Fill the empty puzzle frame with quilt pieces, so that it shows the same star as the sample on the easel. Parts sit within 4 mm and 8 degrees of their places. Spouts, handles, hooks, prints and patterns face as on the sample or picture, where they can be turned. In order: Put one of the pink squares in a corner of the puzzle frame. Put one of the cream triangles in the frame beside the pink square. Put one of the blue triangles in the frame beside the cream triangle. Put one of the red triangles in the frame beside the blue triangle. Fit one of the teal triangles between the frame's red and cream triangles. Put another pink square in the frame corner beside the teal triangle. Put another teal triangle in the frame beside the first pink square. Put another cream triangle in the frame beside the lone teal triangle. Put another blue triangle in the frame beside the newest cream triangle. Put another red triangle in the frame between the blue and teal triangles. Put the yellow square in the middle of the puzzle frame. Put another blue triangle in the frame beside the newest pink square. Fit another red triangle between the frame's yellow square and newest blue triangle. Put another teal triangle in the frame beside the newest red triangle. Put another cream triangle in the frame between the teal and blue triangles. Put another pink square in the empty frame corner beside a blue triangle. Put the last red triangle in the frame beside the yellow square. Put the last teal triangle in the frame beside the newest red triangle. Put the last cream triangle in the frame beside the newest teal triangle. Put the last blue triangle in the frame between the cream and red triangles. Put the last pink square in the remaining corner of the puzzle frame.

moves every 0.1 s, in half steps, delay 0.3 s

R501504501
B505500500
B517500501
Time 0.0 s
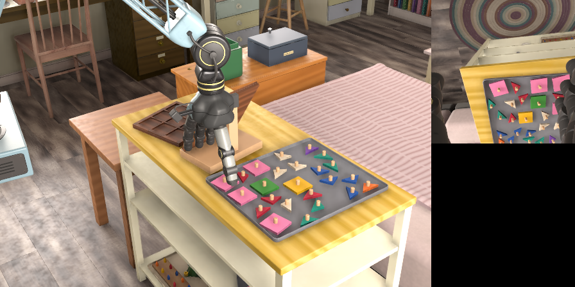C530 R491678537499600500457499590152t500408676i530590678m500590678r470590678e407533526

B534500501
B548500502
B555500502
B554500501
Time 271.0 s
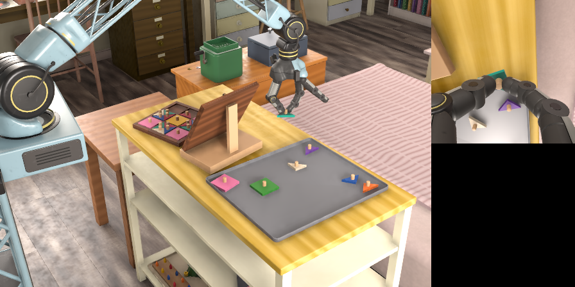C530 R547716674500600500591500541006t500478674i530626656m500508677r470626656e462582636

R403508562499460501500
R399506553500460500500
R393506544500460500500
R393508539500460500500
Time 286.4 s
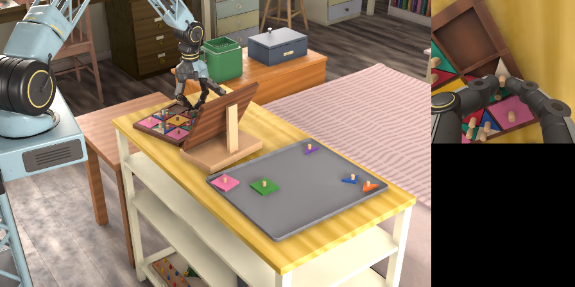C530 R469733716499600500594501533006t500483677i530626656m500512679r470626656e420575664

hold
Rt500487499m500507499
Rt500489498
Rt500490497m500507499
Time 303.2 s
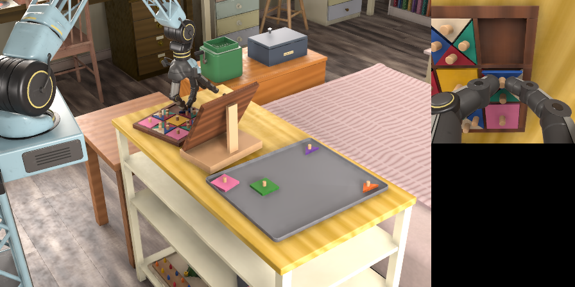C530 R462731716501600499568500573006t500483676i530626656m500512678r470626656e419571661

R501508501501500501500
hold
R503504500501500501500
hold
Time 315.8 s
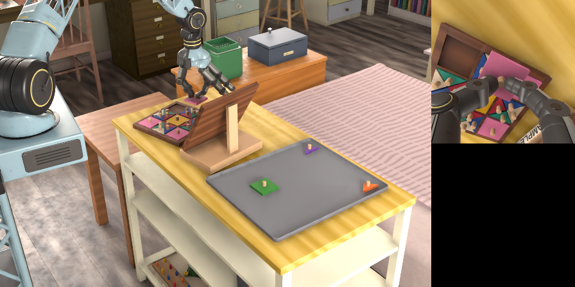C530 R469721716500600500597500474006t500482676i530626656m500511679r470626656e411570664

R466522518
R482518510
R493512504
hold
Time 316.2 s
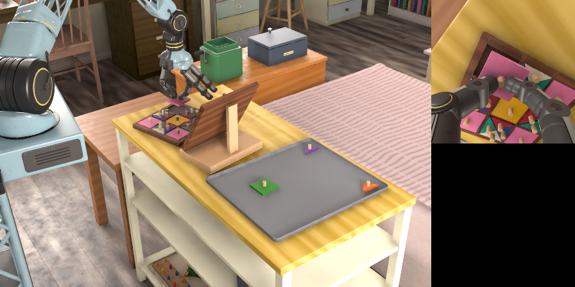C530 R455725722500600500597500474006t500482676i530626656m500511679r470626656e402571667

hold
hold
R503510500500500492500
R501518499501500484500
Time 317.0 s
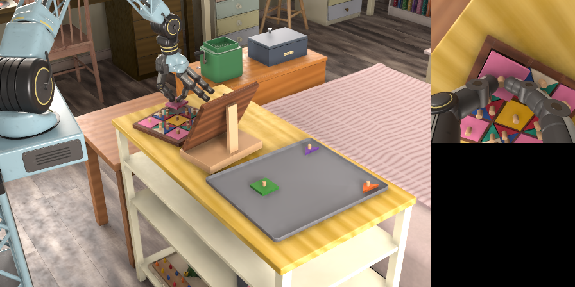C530 R453728723506600501596494474006t500482676i530626656m500511679r470626656e398573670

R497512500
R497508500
R500508500500498506500
R506510500499500510500
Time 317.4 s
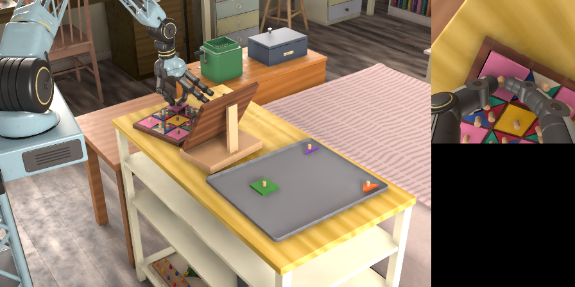C530 R453732723510600500596491474006t500482676i530626656m500511679r470626656e394575672

R508510500499500513500
R507508501500500514500
hold
R504504501500500506500
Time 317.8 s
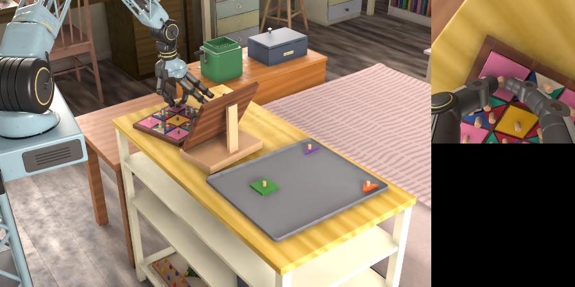C530 R453733723506600500596495474006t500482676i530626656m500511679r470626656e397576671

hold
R504504501
hold
hold
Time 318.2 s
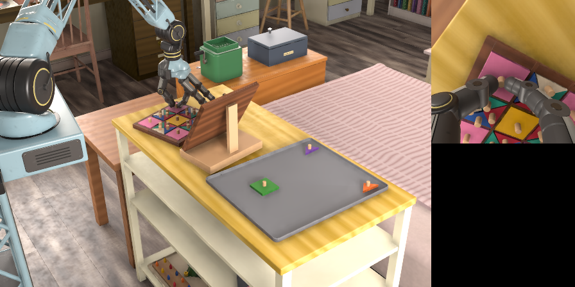C530 R453733723500600500597500474006t500482676i530626656m500511679r470626656e403576671

Rt500495500m500508500
Rt500491500m500507499
Rt500488499m500507499
Rt500495500m500507500
Rt500501500m500504500
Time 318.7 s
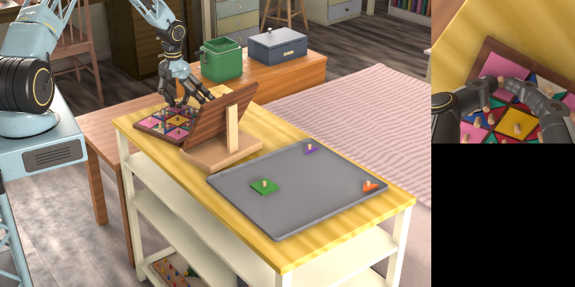C530 R453733723500600500597500474007t500481676i530626656m500512678r470626656e403577671

Rt500505500
hold
hold
hold
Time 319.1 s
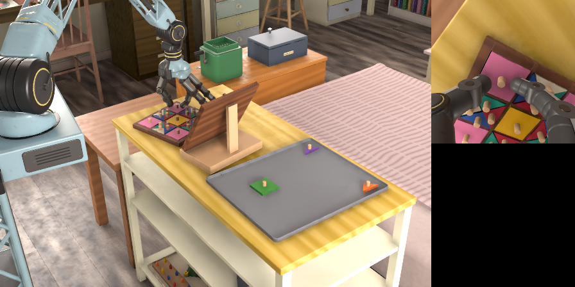C530 R453733723500600500597500474024t500473676i530626656m500520678r470626656e403577671

R501498501
R501490501
R500472500
R500452500
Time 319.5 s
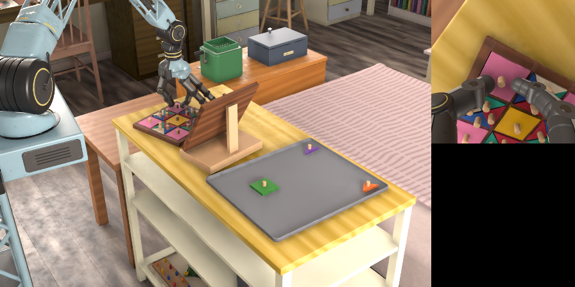C530 R453733723500600500597500474020t500477675i530626656m500521678r470626656e403577671

R499428504e461446474
R496414507e456440468
R490406510
R489408509
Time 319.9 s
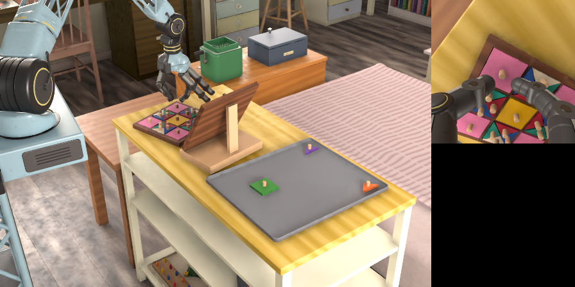C530 R453725723500600500597500474020t500477675i530626656m500521678r470626656e402573668

R490420510
R490440510
R496466507
R499484504
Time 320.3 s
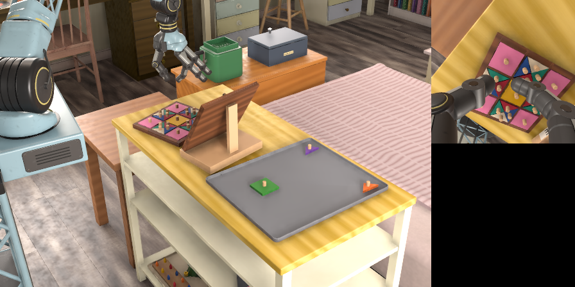C530 R451706725500600500597500474020t500477675i530626656m500521678r470626656e395562662

R501496504500500500500
hold
hold
hold
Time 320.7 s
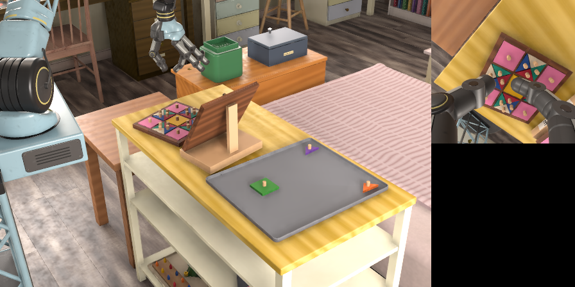C530 R449698726500600500597500474020t500477675i530626656m500521678r470626656e393558659

Rt500477501i500441524m500527500r500441524
Rt500476501i500432523r500432523
Rt500470500i500445514m500522501r500445514
Rt500478500i500481501m500519500r500481501
Rt500480499i500497499m500517500r500497499
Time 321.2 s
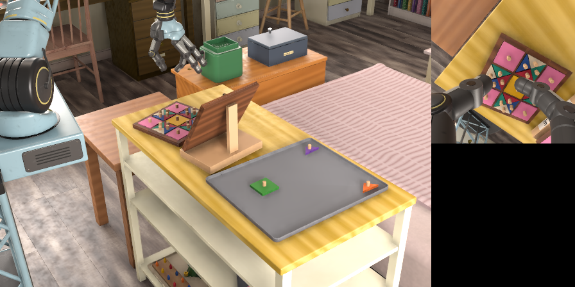C530 R449698726500600500597500474041t500468676i530597674m500533679r470597674e392558659

Rt500483499i500504499m500517499r500504499
Rt500485499i500507499m500514499r500507499
Rt500486500i500510500m500512500r500510500
Rt500489500i500511500m500512500r500511500
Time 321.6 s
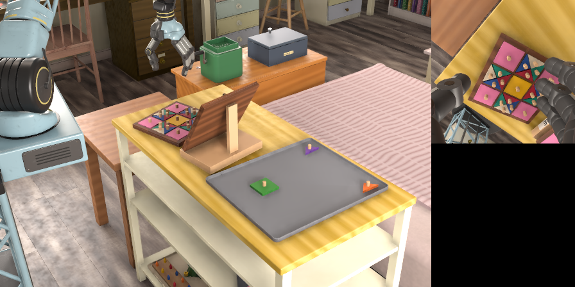C530 R449699726500600500597500474093t500441676i530562679m500558679r470562679e392558659

Rt500490500i500510500m500510500r500510500
Rt500487500i500509500m500509500r500509500
Rt500488500i500507500m500507500r500507500
Rt500489501i500512500m500512500r500512500
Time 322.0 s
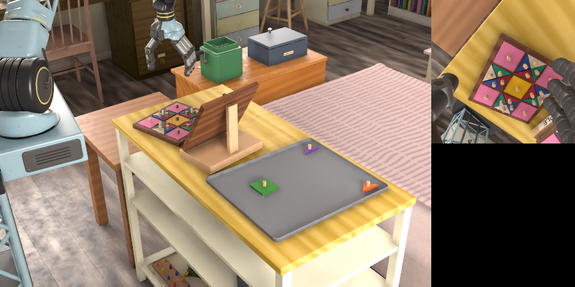C530 R449699726500600500597500474124t500426676i530573678m500574678r470574678e392558659

Rt500490500m500509500r500509500
Ri500507500m500506500r500507500
Rt500497499i500502500m500502500r500502500
hold
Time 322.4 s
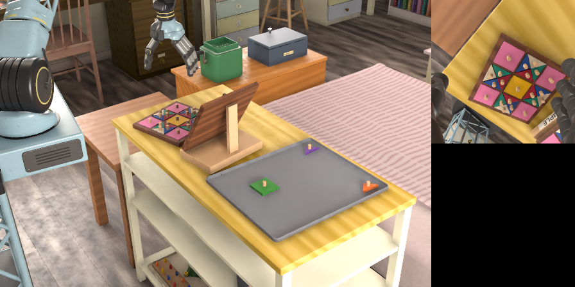C530 R450699726500600500597500474152t500412677i530587678m500587678r470587678e392558659

hold
hold
hold
hold
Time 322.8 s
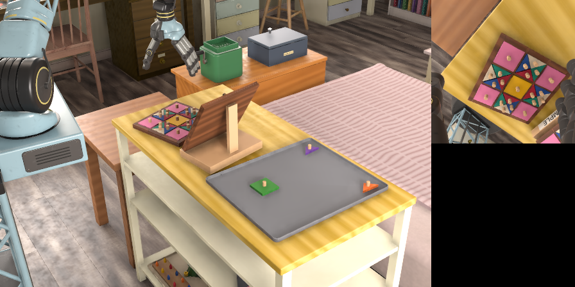C530 R449699726500600500597500474152t500408676i530591678m500591678r470591678e392558659

hold
hold
hold
hold
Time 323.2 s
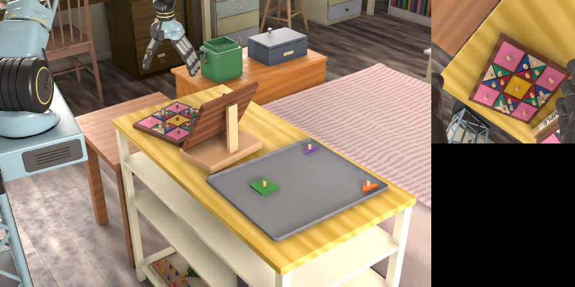C530 R449699726500600500597500474152t500407676i530591678m500591678r470591678e392558659

done
